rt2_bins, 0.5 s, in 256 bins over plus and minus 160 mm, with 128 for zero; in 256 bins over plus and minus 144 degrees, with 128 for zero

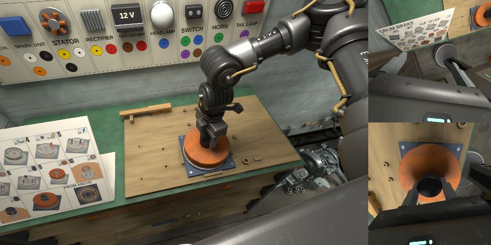R 438 -215 110, 0 0 -100, -99 -16 0, 53. L 369 343 496, 17 -15 -97, -55 -84 4, 110. Base. Head -18 50. Camera 119 -23 633, 61 -20 -77, -31 -95 0

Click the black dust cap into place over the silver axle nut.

0 128 128 137 128 128 128 154 128 128 128 128 128 128 0 128 128 128 128 128
